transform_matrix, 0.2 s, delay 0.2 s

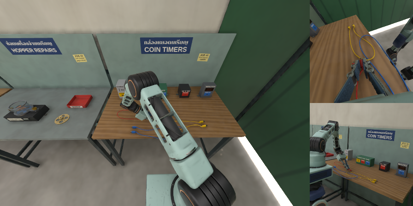R 472 99 44, -8 -76 -64, -99 10 0, 13. Base. Camera 2 133 706, 71 -1 -70, -2 -100 0
matrix: -0.065 -0.995 -0.081 0.472 -0.637 0.103 -0.764 0.099 0.768 0.002 -0.641 0.044; gripper: 0.013
base: 0.000 0.000 0.000

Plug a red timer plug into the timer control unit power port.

matrix: 0.165 -0.984 0.063 0.527 -0.602 -0.151 -0.784 0.100 0.781 0.092 -0.617 0.092; gripper: 0.000
